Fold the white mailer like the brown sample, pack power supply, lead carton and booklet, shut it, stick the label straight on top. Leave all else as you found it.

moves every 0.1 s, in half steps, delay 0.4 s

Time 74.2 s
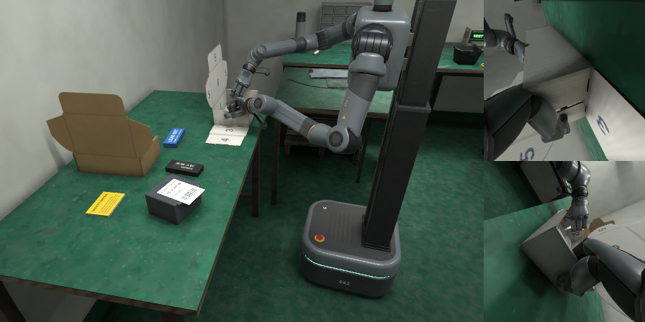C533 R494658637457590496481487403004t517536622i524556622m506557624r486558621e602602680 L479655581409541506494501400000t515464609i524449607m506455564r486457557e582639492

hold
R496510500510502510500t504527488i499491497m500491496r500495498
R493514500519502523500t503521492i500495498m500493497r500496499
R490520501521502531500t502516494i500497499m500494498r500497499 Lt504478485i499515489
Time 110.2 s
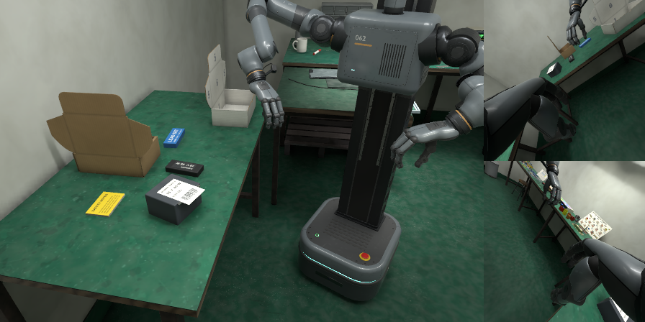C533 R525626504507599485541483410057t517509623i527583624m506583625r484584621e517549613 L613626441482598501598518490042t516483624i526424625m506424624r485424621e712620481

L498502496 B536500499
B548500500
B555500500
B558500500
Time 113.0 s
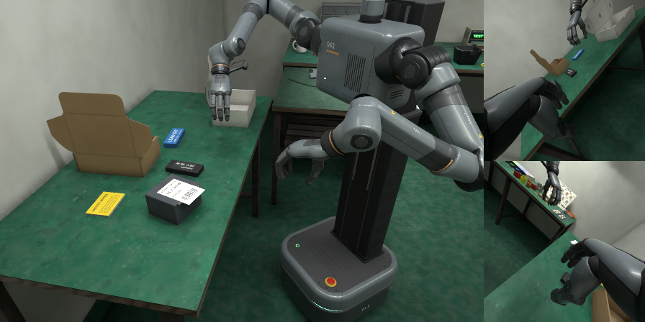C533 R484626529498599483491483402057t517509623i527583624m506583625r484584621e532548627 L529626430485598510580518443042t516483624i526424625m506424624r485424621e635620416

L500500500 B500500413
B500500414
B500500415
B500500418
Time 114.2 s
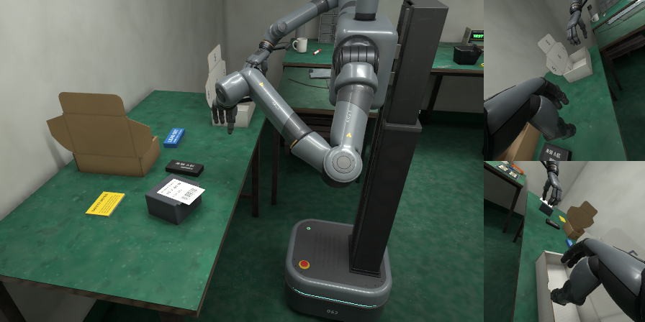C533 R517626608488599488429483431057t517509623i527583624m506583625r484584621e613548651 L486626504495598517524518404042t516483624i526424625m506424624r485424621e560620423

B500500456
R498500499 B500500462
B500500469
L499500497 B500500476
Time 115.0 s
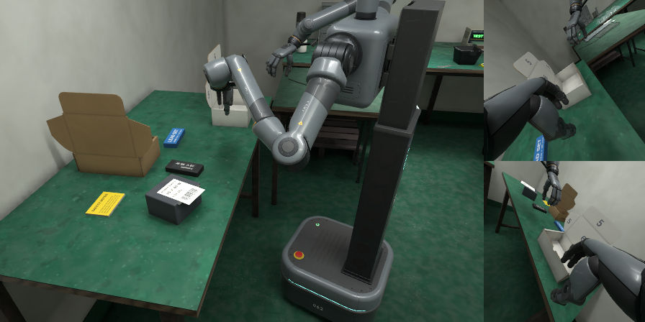C533 R544626631485599492413483454057t517509623i527583624m506583625r484584621e651548644 L486626539500598518496518402042t516483624i526424625m506424624r485424621e532620442

hold
hold
R498500503500498500500t500502500i500499500m500499500r500499500 L499500495
R488496525500492500500t500507500i499493500m500494500r501494500 L482506467497504501500t500506500i501494500m500494500r499494500
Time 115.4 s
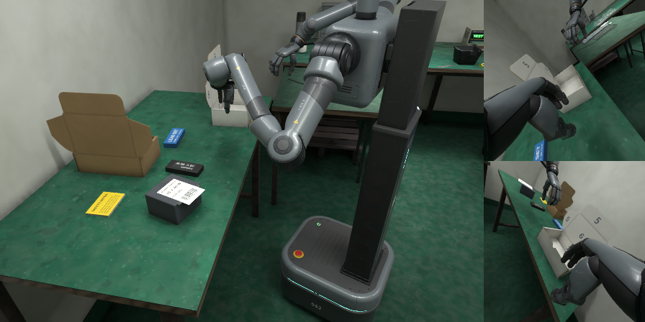C533 R546626632485599493411483457057t517509623i527583624m506583625r484584621e655548642 L486626542501598518493518402042t516483624i526424625m506424624r485424621e529620444

R475494548500484500500t500513500i499488500m500488500r501488500 L466514439495508501500t500511500i501489500m500489500r499488500
R470494556500480500500t500502500i500499500m500499500r501494500 L458518425493510500500t500515500i501485500m500485500r499485500
R469494558500480500500t500505500i500498500m500499500r500495500 L457516422493510500500r499489500
R470492559500480500500t500501500i500496500m500496500r500497500 L458514420493510500500
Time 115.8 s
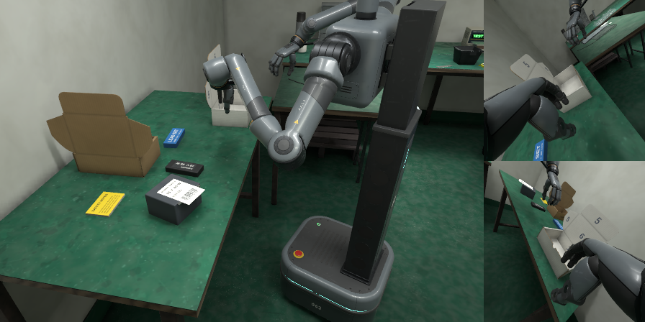C533 R546626633485599492412483455056t517510623i527583625m506583625r484583621e655549643 L486627541501598518493518402043t516483624i526424625m506424624r485424621e529620444

R470492559500480500500t500503500i500495500m500495500r500496500 L461514420492510502500
R470494559500482500500t500504500i500496500m500495500 L460512421492512502500
R470494559500482500500t500501500i500499500m500499500r500499500 L459512423493512500500
R470494559502480501500t500505500i500497500m500498500 L459512423493510500500
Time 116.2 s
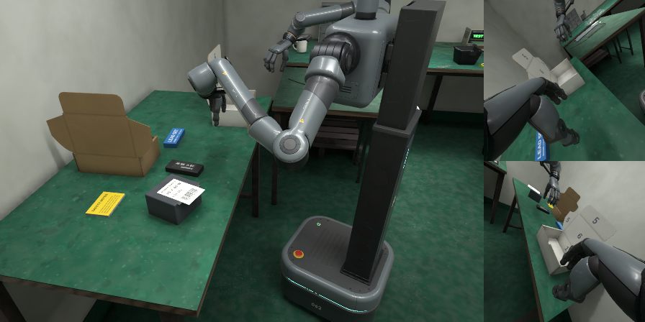C533 R539625645486599490420483443042t517518623i526576625m506577625r485574621e650562648 L477630524501599513486513402072t516497624i528409625m506409625r483409621e531617440

R472494553503482499500t500499500i500501500m500499500 L459516423492510502500
R482496531501488498500t500503500i500498500m500498500 L455522426492510502500
R493498512t500501500i500501500m500499500 L458526434493508500500
Rt500501500i500499500 L475516460495506501500
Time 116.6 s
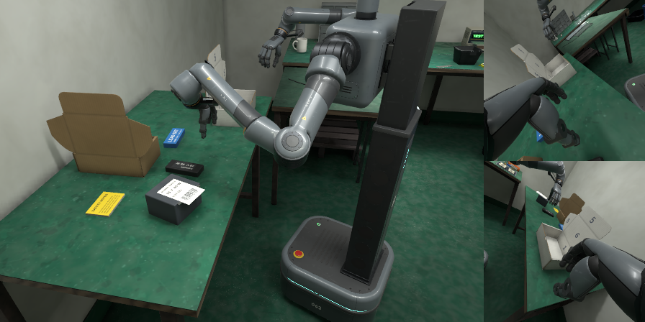C533 R533623658487598488429482432034t517521623i526571625m506572625r485571621e639574653 L468633507501600508477508403075t516499624i528408625m506408625r483408621e531614437

Rm500501500
L500500500497500501500
hold
hold
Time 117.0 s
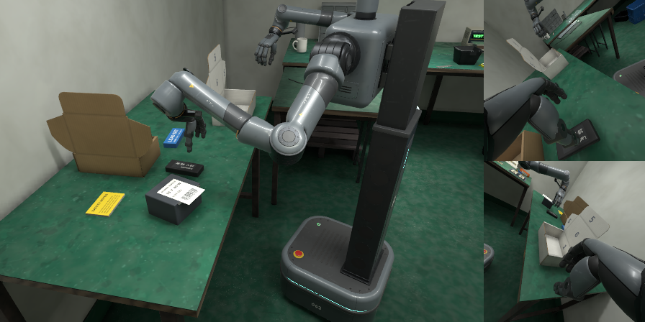C533 R530623664489599487434483427031t517523623i526571625m506570625r485571621e629579654 L459638492500600503470503405075t516499624i528408625m506408625r483408621e528610436

Lt501502500i500498500m500499500r500501500
Lt501506500i501493500m500495500r501516497
Lt500510499i501490500m500490501r503542481
Lt500511498i501491499m500488500r503548458
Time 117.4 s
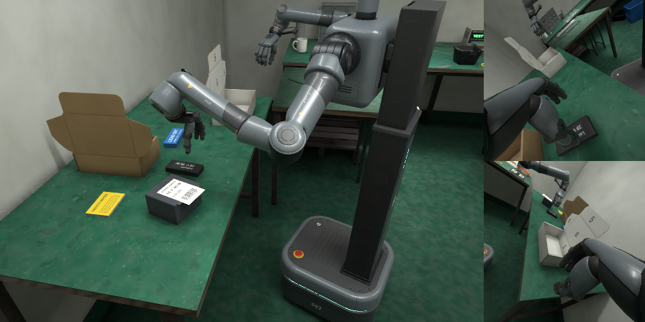C533 R530623664489599488434483427031t517523623i526570625m506571625r485571621e629579654 L459638492500600502470502405075t516499624i528408625m506408625r483408621e527609436

Lt500508498i501493498m500490499r502532454
L501500498m500495499
Lm500498500
Lr500500494
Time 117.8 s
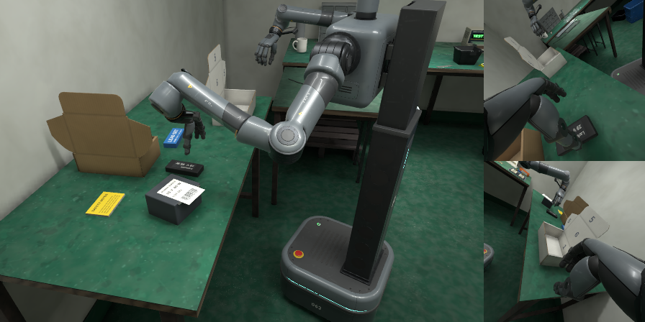C533 R530622664489599488434483427031t517523623i526570625m506571625r485571621e629579654 L459638492500600502470502405091t517507623i529398625m506400625r486440610e527609436

hold
L499502502t500490502i500502500m500504500
L494512503502500504500t500488502i499507500m500510500r500500499
L489520503502500508500i499510500m500512500
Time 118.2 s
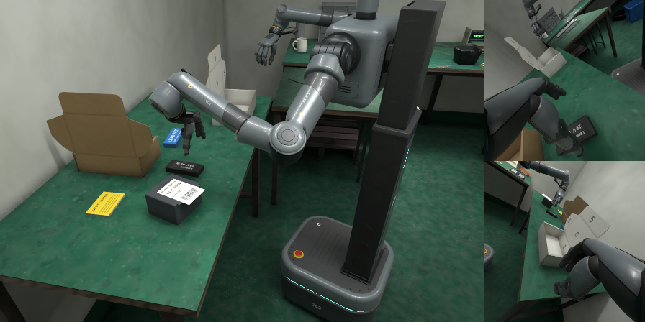C533 R530622664489599488434483427031t517523623i526570625m506571625r485571621e629579654 L459638492500600502470502405096t517513622i529398625m506393624r487460571e528609436

L488522500502500508500t500494500m500512500
L488522500504502509500t500496500i500501499m500505500
L488524500504502509500t500496500i500502500m500504500
L489524503501500510500t500495500r500500499
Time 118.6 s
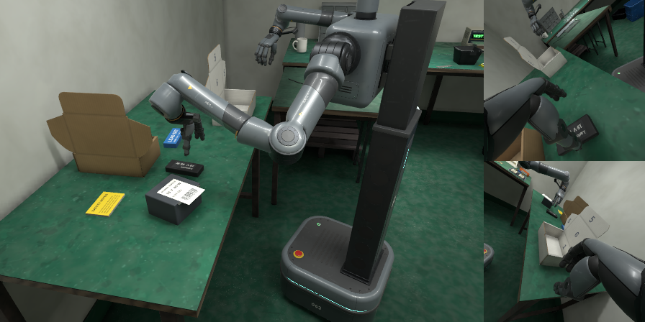C533 R530622664489599488434483427031t517523623i526570625m506571625r485571621e629579654 L458639492498600503470502405085t517503624i528404626m506400625r487460567e528610437

L489524503501500510500t500499500i500499500m500501500
L485530503502500508500t500497500i500500499m500501500
L475548507t500501500i500501500
L468562511r500500501
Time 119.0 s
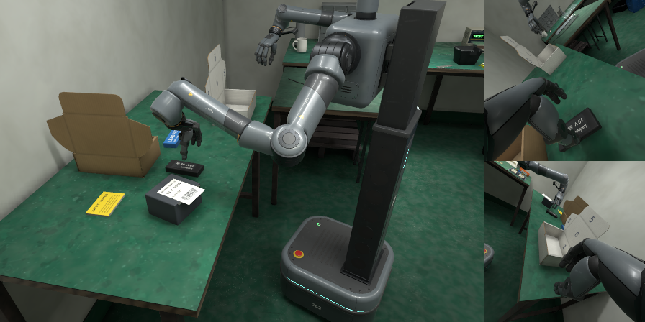C533 R530622664489599488434483427031t517523623i526570625m506571625r485571621e629579654 L455644492491599505469502405073t517498624i528409625m506408625r487460567e529612437

R500500500 L476556509
L490542506
L500530500
R501498498 L501520498
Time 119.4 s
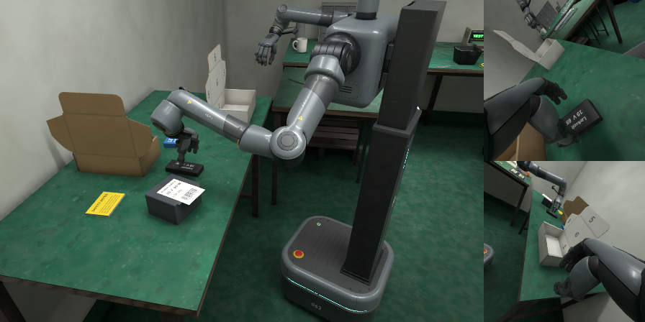C533 R530622664489599488434483427031t517523623i526570625m506571625r485571621e629579654 L449655494487599506469502405070t517496624i528410625m506410625r487460566e527615441

L501512498
hold
L500500500
R502500501 Lt500496500i500502500m500504500
